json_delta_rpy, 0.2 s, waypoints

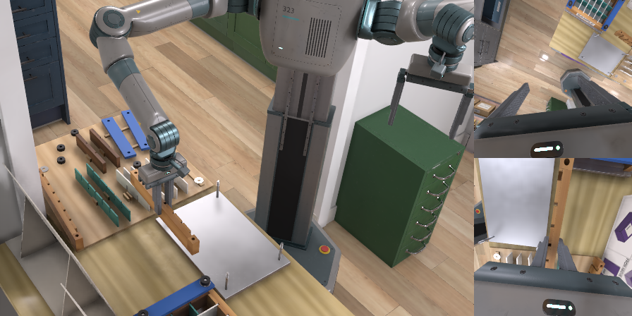R 617 -261 1009, 0 0 -100, 80 -60 0, 23. L 576 358 1454, 0 0 -100, 0 -100 0, 128. Base. Camera 1837 224 2320, -74 -17 -65, -28 96 7

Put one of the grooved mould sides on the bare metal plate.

{"right": {"position": {"x": 7.5, "y": 44.1, "z": -3.6}, "rotation": {"roll": 0.0, "pitch": 0.0, "yaw": 0.5}, "grip": 0.00}, "left": {"position": {"x": -0.1, "y": 0.1, "z": 0.0}, "rotation": {"roll": 0.0, "pitch": 0.1, "yaw": 0.0}}, "base": {"forward": 0.0, "left": -0.1, "turn_left": 0.0}}
